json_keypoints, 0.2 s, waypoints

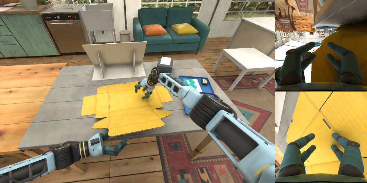R 677 -82 819, 29 38 -88, -53 -70 -48, 43, tips 19 -23 131, 19 36 133, -19 36 133, -19 -23 131. L 357 39 877, 28 -95 -14, 96 28 0, 29, tips 19 23 131, 19 -23 131, -19 -23 131, -19 23 131. Base. Head -6 46. Camera 134 -5 1391, 69 -7 -72, -10 -99 0
{"right": {"points": [642.1, -127.9, 924.0, 694.0, -59.9, 834.1, 660.6, -103.6, 803.8], "thumb": [18.6, -23.1, 131.2], "index": [18.6, 35.9, 132.8], "middle": [-18.6, 36.1, 132.9], "ring": [-18.6, -23.1, 131.1]}, "left": {"points": [323.9, 153.1, 894.8, 381.0, 46.1, 877.5, 333.5, 32.2, 877.4], "thumb": [18.6, 22.9, 130.9], "index": [18.6, -22.7, 131.0], "middle": [-18.6, -22.8, 131.0], "ring": [-18.6, 23.0, 130.8]}, "base": [0.0, 0.0, 0.000], "head": [-0.101, 0.800]}

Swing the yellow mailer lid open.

{"right": {"points": [636.4, -216.6, 939.5, 696.6, -180.7, 838.9, 655.7, -203.8, 819.0], "thumb": [18.6, -23.3, 131.3], "index": [18.6, 23.5, 131.0], "middle": [-18.6, 23.5, 131.0], "ring": [-18.6, -23.4, 131.3]}, "left": {"points": [324.3, 114.0, 874.2, 381.8, 5.8, 872.4, 334.5, -8.1, 872.6], "thumb": [18.6, 22.8, 131.5], "index": [18.6, -23.0, 131.0], "middle": [-18.6, -23.1, 131.1], "ring": [-18.6, 23.2, 131.0]}, "base": [-0.1, -0.4, 0.000]}
